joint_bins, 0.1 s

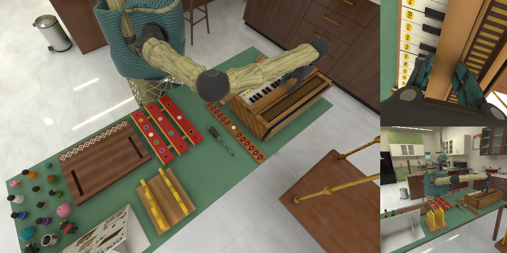R joints 112 42 72 87 111 89 -8, 818 -241 153, -7 6 -100, 75 -65 -9, 50. Torso joints 456. Base. Camera 481 -998 890, -12 47 -87, 97 23 -1

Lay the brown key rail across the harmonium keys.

128 128 127 129 126 127 128 69 128 128 128 128
